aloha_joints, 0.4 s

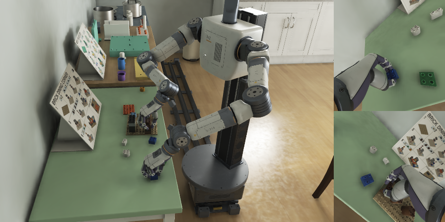R joints 61 12 -86 96 23 -94 95, 536 25 51, 3 0 -100, 97 -24 3, 18, tips 15 27 124, 23 54 123, 6 67 125, -10 43 56, -22 42 51. L joints 77 47 -103 72 84 -29 6, 669 295 22, 0 0 -100, -92 39 0, 26, tips 16 -25 125, 23 -66 125, 7 -66 126, -10 -43 56, -22 -42 50. Torso joints 650. Base. Camera 1144 1086 918, -47 -70 -53, -84 55 3
[1.342, 0.819, -1.803, 1.253, 1.465, -0.501, 0.109, 0.27, 0.016, -0.025, 0.125, 0.023, -0.066, 0.125, 0.007, -0.066, 0.126, -0.010, -0.043, 0.056, -0.022, -0.042, 0.050, 1.064, 0.215, -1.493, 1.671, 0.405, -1.645, 1.652, 0.19, 0.015, 0.027, 0.124, 0.023, 0.054, 0.123, 0.006, 0.067, 0.125, -0.010, 0.043, 0.056, -0.022, 0.042, 0.051, 0.650, 0.000, 0.000, 0.000]

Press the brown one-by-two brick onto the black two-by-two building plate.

[1.340, 0.816, -1.801, 1.245, 1.474, -0.501, 0.100, 0.11, 0.017, -0.049, 0.117, 0.021, -0.053, 0.121, 0.006, -0.055, 0.121, -0.010, -0.043, 0.056, -0.021, -0.042, 0.050, 1.055, 0.213, -1.497, 1.657, 0.399, -1.631, 1.650, 0.04, 0.013, 0.048, 0.118, 0.023, 0.054, 0.123, 0.005, 0.048, 0.116, -0.010, 0.044, 0.055, -0.022, 0.042, 0.051, 0.650, 0.000, 0.000, 0.000]
